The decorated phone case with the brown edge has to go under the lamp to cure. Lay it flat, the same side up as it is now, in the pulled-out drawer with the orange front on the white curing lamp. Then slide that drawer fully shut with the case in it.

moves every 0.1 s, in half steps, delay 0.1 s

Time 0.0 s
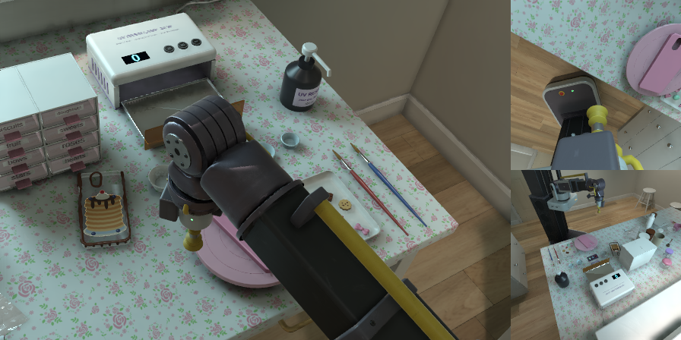C548 R502659359500600500525500597040e519617341

hold
R494504508
R484510521
R470520542
R454530563
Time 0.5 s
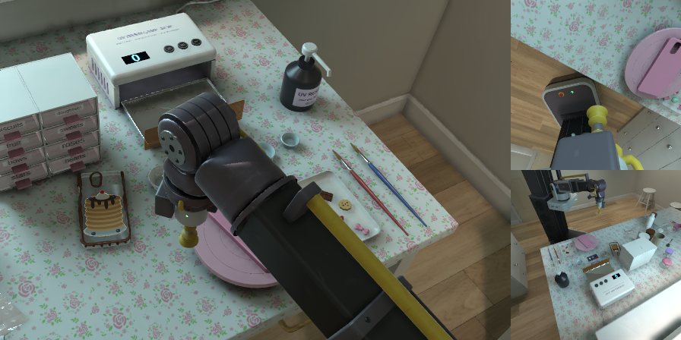C548 R498661363500600500525500597040e515618345

R443538577
R439542582
R439546582
R439550582
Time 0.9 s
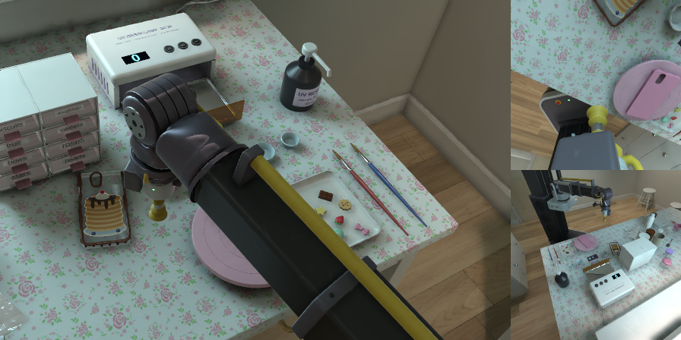C548 R486670379500600500525500597040e503625361

R440552577
R441556576
R444560576
R446566572
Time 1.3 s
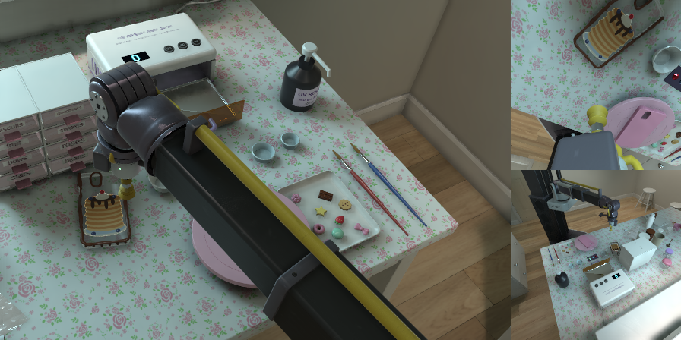C548 R474682395500600500525500597040e491635377

R451572566
R456576560
R466568547
R477552530
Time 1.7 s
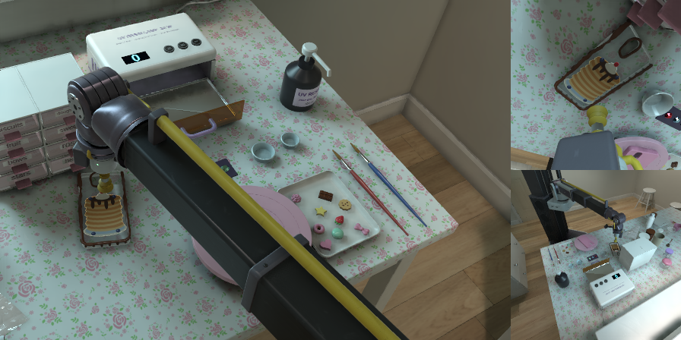C548 R464697408500600500525500597040e481648389

R489530514
hold
hold
R500500500
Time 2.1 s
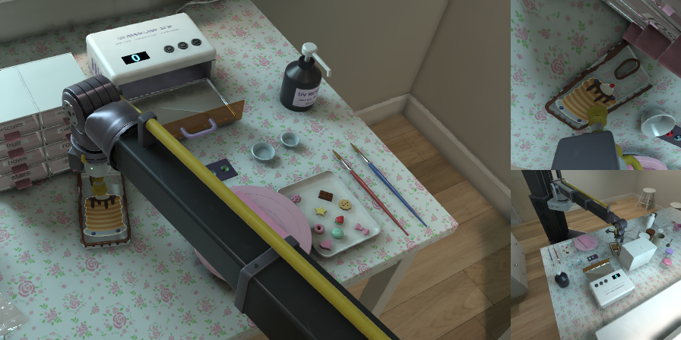C548 R463701410500600500525500597040e480652391

hold
R500502500500500500460
R504510498
R505524496
R504538498
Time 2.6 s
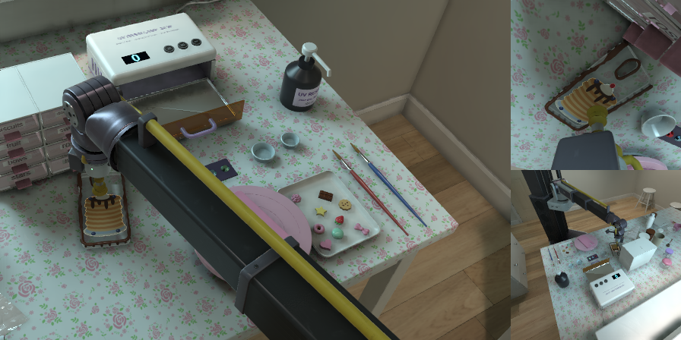C548 R463702410500600500525500597000e480654391

R502544497
R501538498
R501526498
hold
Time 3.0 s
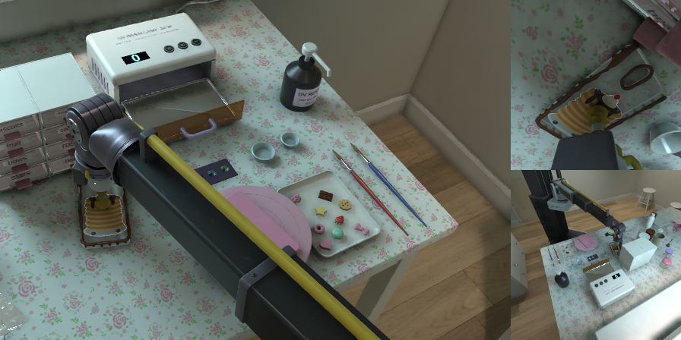C548 R464710409500600500525500597000e481661391

hold
R502500497
R506496492
R509494485
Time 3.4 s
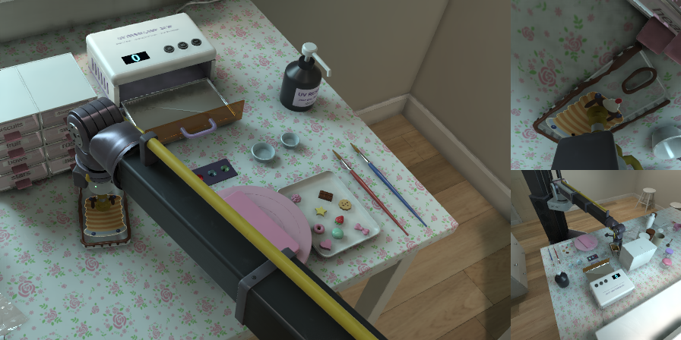C548 R464710409500600500525500597000e481661390

R512494481
R509486485
R507472491
R504448495
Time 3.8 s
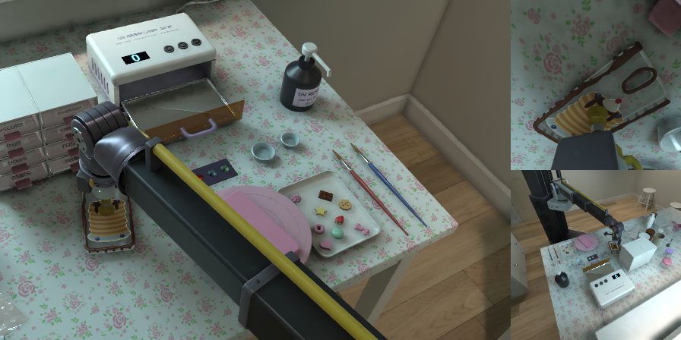C548 R466708406500600500525500597000e483658387

R501434498
R500440500
R500460500
R500480500
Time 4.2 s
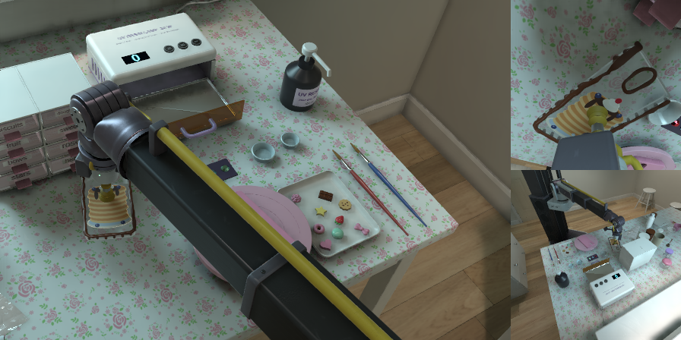C548 R467697405500600500525500597000e483648387

hold
hold
R507498508500508500500
R518496516500516500500
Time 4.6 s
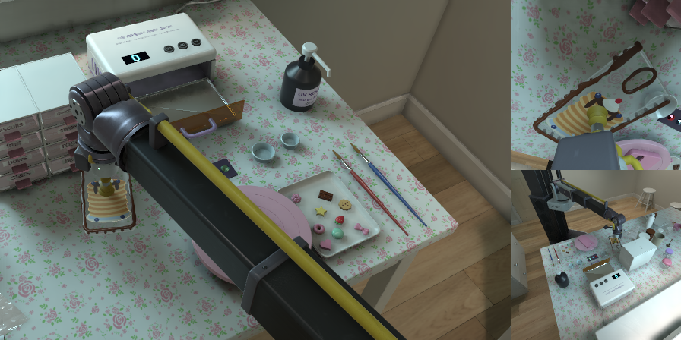C548 R467695405500600500525500597000e484647387

R532494530500528500500
R541494542500534500500
R551492552500538500500
R557490560500540500500
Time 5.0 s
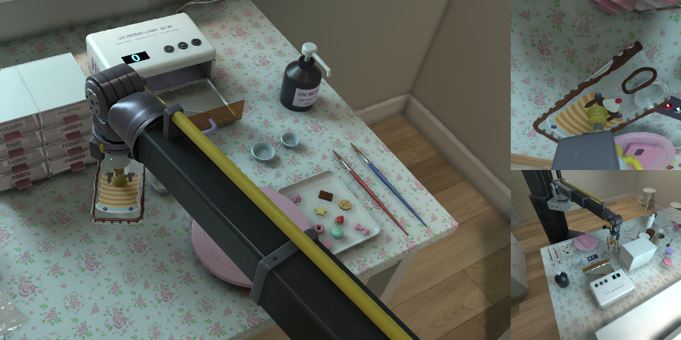C548 R474694412500600500544500590000e491646394

R558490563500538500500
R557490564500538500500
R556490568501538498500
R553490569501538498500
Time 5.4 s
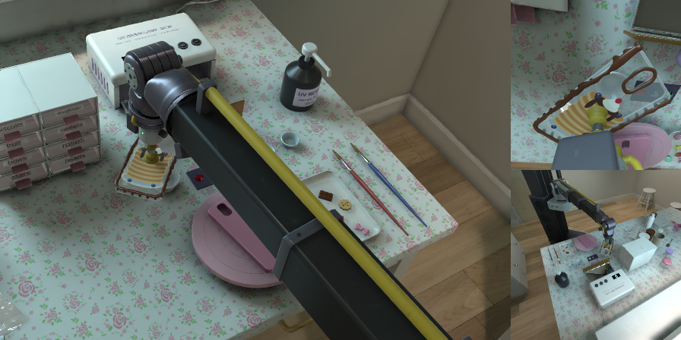C548 R486692425500600500567500574000e501644406

R552492570500540500500
R546492571500538500500
R541492575500538500500
R533492579500538500500
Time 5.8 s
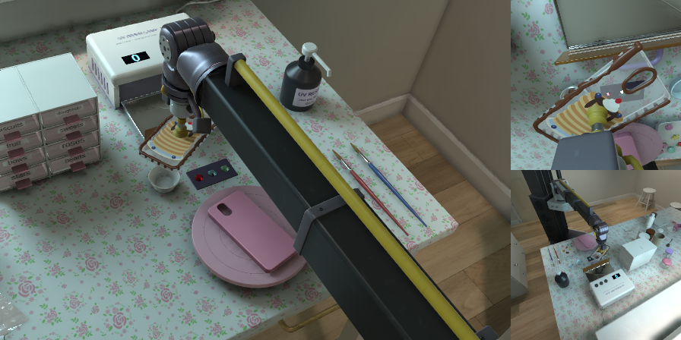C548 R496690440500600500585500552000e509643421

R518494578500538500500
R507494576501540498500
R489498570501538498500
R477502563502536501500
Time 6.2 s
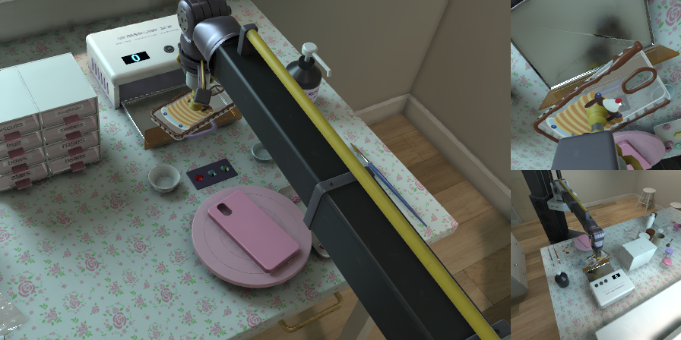C548 R499689456501600500596500526000e510642436

R471514556502530501500
R473524548500522500500
R477536536500512500500
R484546523
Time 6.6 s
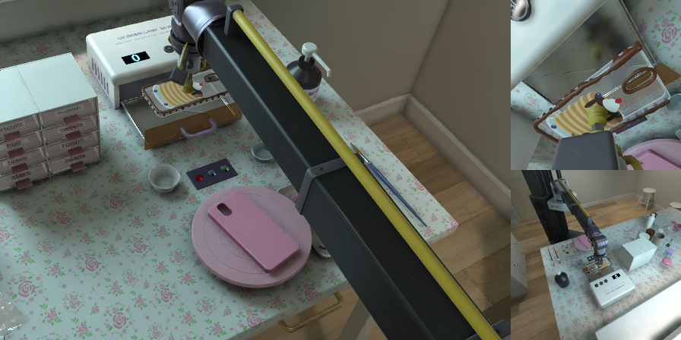C548 R493693467500600500600500507000e504646446

R493552512
R498552506
R499544502
R500530500
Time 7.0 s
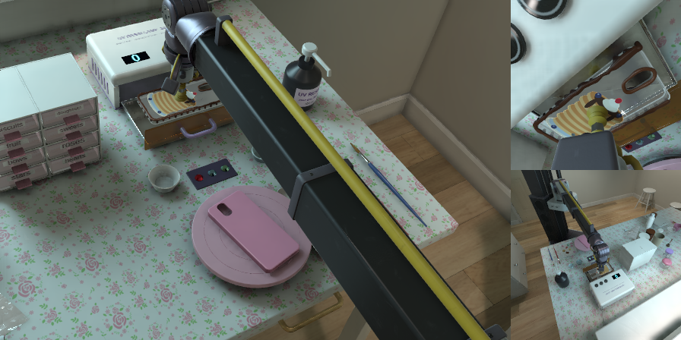C548 R492703470500600500600500507000e504655447

R500522500
R500514500
hold
R500502500
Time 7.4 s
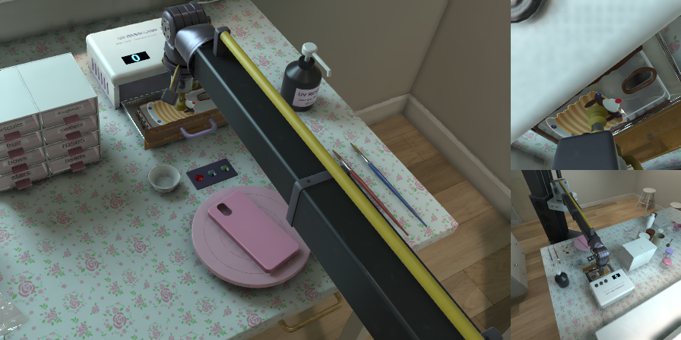C548 R492707470500600500600500507000e504658447

hold
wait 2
R500500500500502500530
R500498500
hold
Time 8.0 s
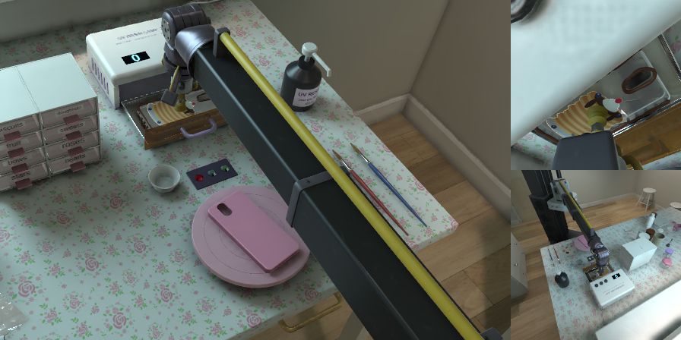C548 R492707470500600500600500506000e504658448

hold
hold
hold
R500496500
R500488500
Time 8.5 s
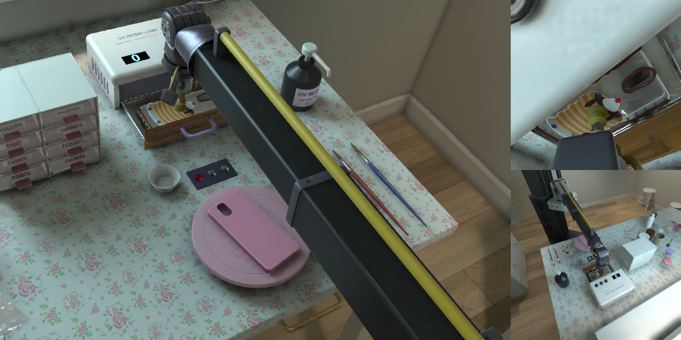C548 R492707470500600500600500506040e504658448

R502470497
R503450492
R509444482
R518450471
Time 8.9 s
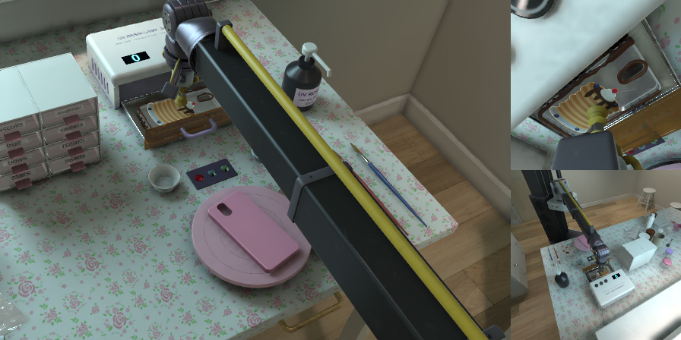C548 R492700469500600500600500506040e504650446

R530468452
R541484431
R545498426
R540508435
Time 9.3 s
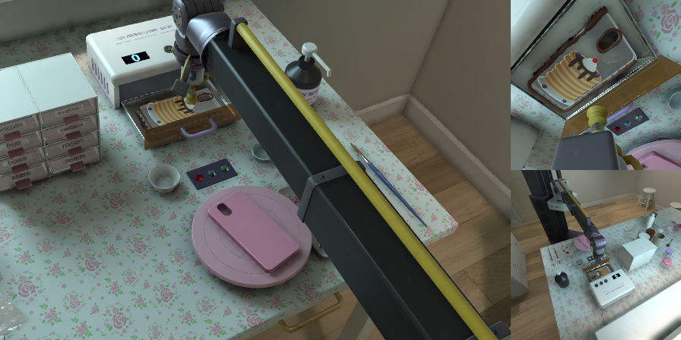C548 R499694458500600500600500506040e512646433

R526520457
R510530480
R499532502
R490524520
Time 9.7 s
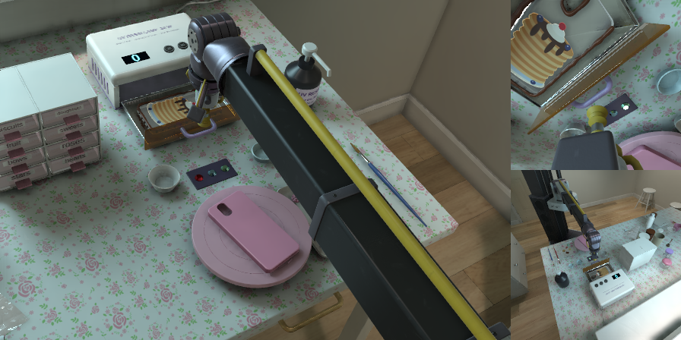C548 R504699450500600500600500506040e515651428

R481510534
R475502542
R468500554
R460500568
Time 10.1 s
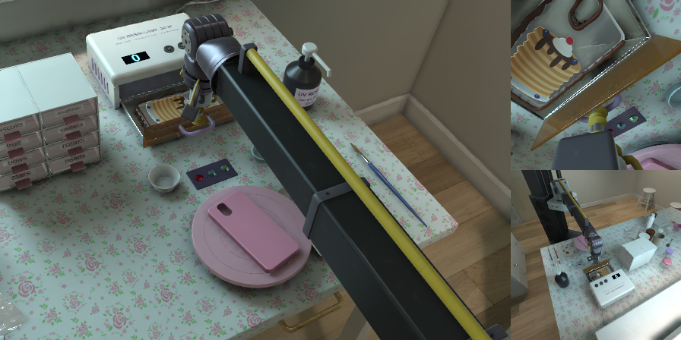C548 R500701457500600500600500506040e510652436

R456500577
R453500577
R460500565
R469500550
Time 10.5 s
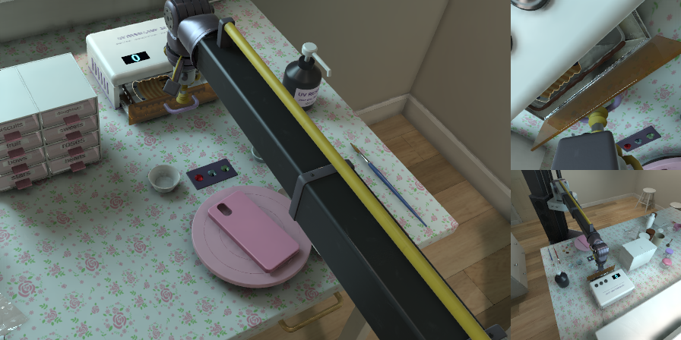C548 R490701472500600500600500506040e501652452

R481498534
R488498521
R493500512
hold
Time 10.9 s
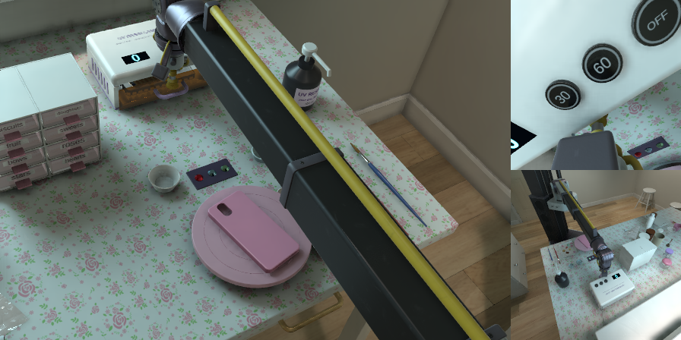C548 R487701479500600500600500506040e498652457

R502498494
R510494480
R520476468
R525452458
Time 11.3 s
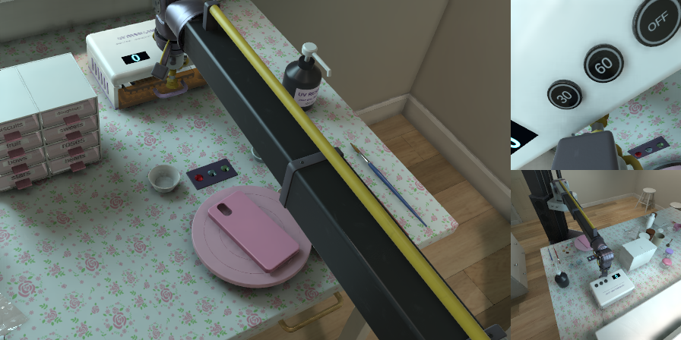C548 R488700477500600500600500506040e500650453

R528430454
R526418454
R520424465
R514444475
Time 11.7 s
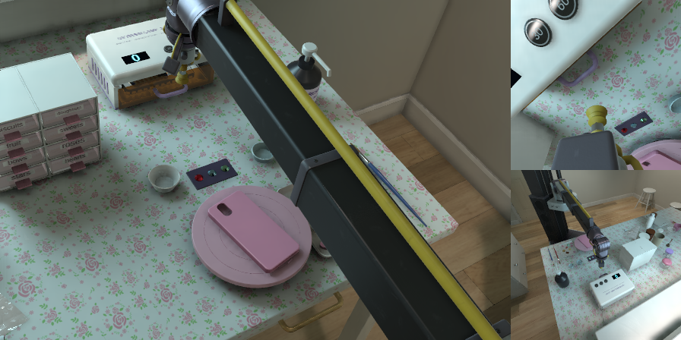C548 R493685468500600501600500506040e505637445

R510468487
R504486495
hold
hold
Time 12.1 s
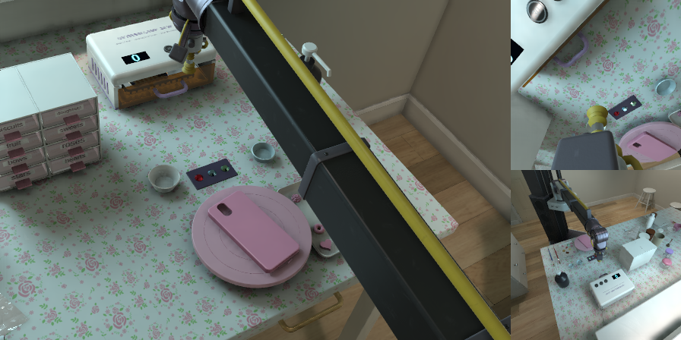C548 R495679465500600500600500506040e506633443

hold
hold
hold
hold
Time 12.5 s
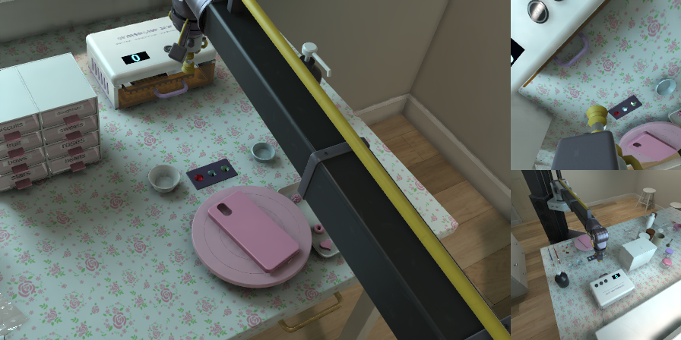C548 R495679465500600500600500506040e506633443

hold
hold
hold
hold
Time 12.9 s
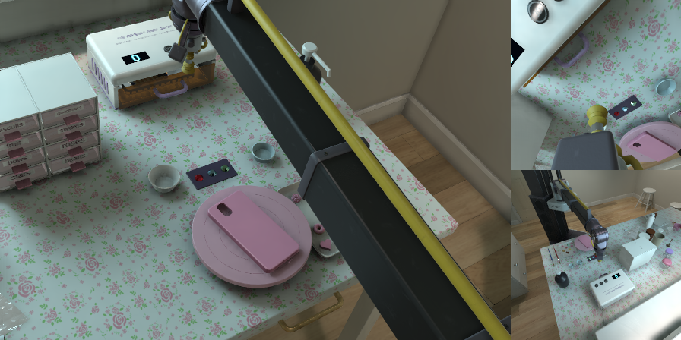C548 R495679465500600500600500506040e506633443

done
